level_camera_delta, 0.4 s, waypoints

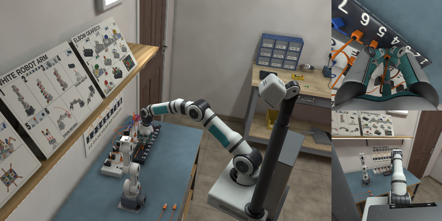R -88 1219 1538, -8 100 2, -56 -3 -83, 13, tips 0 -16 147, 15 -5 147, 9 13 147, -8 10 148, -13 -4 147. Base. Camera 1289, 3 53 85, 100 -5 0

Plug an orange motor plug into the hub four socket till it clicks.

R500500500500500500510t500529480i462512468m477469469r522470467l537512467 B500500500
